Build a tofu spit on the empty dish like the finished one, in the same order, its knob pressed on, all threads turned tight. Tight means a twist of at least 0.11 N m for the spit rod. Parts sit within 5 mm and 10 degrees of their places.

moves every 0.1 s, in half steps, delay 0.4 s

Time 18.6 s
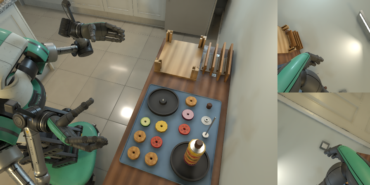C555 R464611309593483532534511406096t515488623i521606624m504606625r487607622l472604602e405686269 L466610397554482418416483448096t515512623i521394624m504394625r487393622l472396602e409686469

hold
R498490500e512514527 L498490500e506506481
R494474501500500498500e524528574 L494474499500500498500e510510450
R494458501e524526610 L492456499e509502428
R494448501e518510625 L494446501e506490421
R498446500e511496628 L496444501e502482421
R502454500e499490619 L502454500e495482428
R506468499e485490615 L506466499e485486433
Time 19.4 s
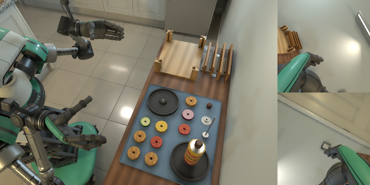C555 R464607309593482532534510407096t515488623i521606624m504606625r487607622l472604602e407688276 L465606397554482418416484449096t515512623i521394624m504394625r487393622l472396602e410687464

R506484499e473496615 L508482499e479496434
R504498501e480502591 L506498499e485506447
Re494502547 L502504500e496508472
Le503502492
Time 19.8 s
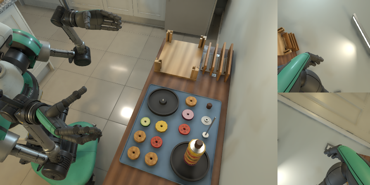C555 R463596309593482532534510407096t515488623i521606624m504606625r487607622l472604602e410688301 L465595397554482418416484449096t515512623i521394624m504394625r487393622l472396602e411683448

L500496498500500500500
R500496500500500500500
B501500498
B506500490
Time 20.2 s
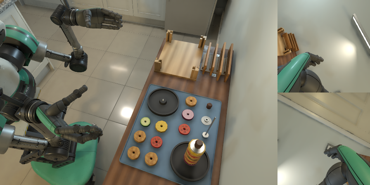C555 R464596309593482532534510407096t515488623i521606624m504606625r487607622l472604602e406688319 L466595397554482418416483448096t515512623i521394624m504394625r487393622l472396602e408684438

B514499479
B522498468
B529498459
B534497451
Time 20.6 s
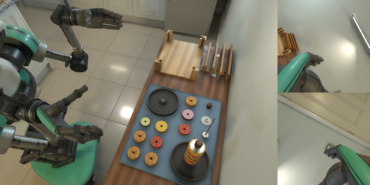C555 R464596309593482531533510406096t515488623i521606624m504606625r487607622l472604602e406688319 L466595397554482418416483449096t515512623i521394624m504394625r487393622l472396602e409683437

B536497447
B536496445
B536497447
R496498499 B533497451
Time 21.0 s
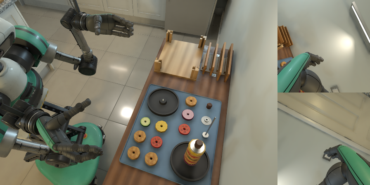C555 R467596295596482522524511403096t515488623i521606624m504606625r487607622l472604602e410688313 L478595383545482413411483457096t515512623i521394624m504394625r487393622l472396602e422683431

B529498458
L498498502 B522498466
B515499477
B507499489
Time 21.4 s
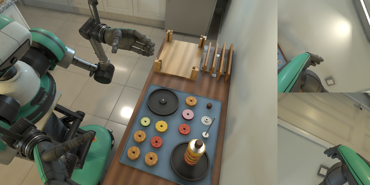C555 R469596274598482507509511401096t515488623i521606624m504606625r487607622l472604602e415688301 L493595359531482407406483472096t515512623i521394624m504394625r487393622l472396602e446683415

hold
hold
hold
hold
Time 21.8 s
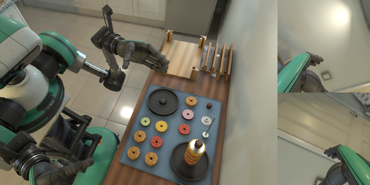C555 R469596262598483498500511401096t515488623i521606624m504606625r487607622l472604602e417688292 L501595344523482404403483480096t515512623i521394624m504394625r487393622l472396602e459683403

hold
hold
hold
hold
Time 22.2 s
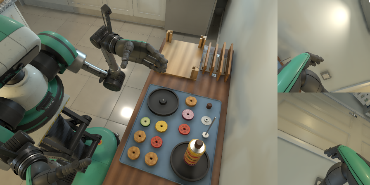C555 R468596262598482498500510401096t515488623i521606624m504606625r487607622l472604602e417688292 L500595345523482404403483480096t515512623i521394624m504394625r487393622l472396602e460683402

hold
Li499500500m500513500r500505501
Li497500500m500539491r500528499l501515506
Li495500500m501556468r501559478l505546502
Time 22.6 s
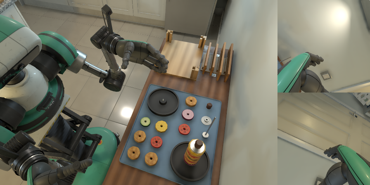C555 R468596262598482498500510401096t515488623i521606624m504606625r487607622l472604602e417688292 L500595344523482404403483480096t515512623i521394624m504394625r487393622l472396602e460683402

Li495500500m502544454r502557452l507562477
Lm502520462r503531449l505544453
Lr501507469l502516461
Lm500501494l500500480
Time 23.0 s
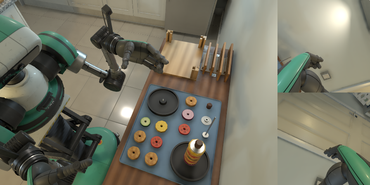C555 R468596262598482498500511401096t515488623i521606624m504606625r487607622l472604602e417688292 L500595344523482404403483480088t515512623i519394624m504424620r487415622l473406607e460683402

hold
Lm500500499l501500498
Ll501500499
hold
